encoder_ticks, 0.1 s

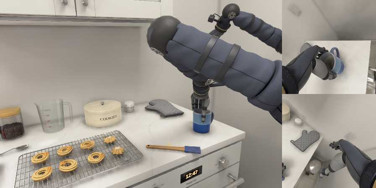R joints 108 21 -70 80 -110 99 -126, 606 -77 1239, 0 0 -100, 100 0 0, 96, tips 15 -12 123, 21 106 124, 4 106 125, -13 107 122, -28 104 102. L joints -55 143 48 122 75 -30 48, 475 78 985, 0 0 -100, -71 70 0, 72, tips 15 -5 124, 21 -91 126, 4 -93 125, -12 -88 122, -28 -89 109. Torso joints 682. Camera -100 701 1310, 85 -45 -26, -48 -88 -4
3272,2292,1253,2955,794,3172,610,96,15,-12,123,21,106,124,4,106,125,-13,107,122,-28,104,102,1425,3674,2591,3432,2906,1707,2591,72,15,-5,124,21,-91,126,4,-93,125,-12,-88,122,-28,-89,109,682

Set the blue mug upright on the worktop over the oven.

3272,2292,1253,2955,794,3172,610,96,15,-12,123,21,106,124,4,106,125,-13,107,122,-28,104,102,1425,3675,2591,3432,2907,1707,2590,56,16,-34,121,20,-74,126,4,-82,125,-12,-83,122,-27,-87,109,682
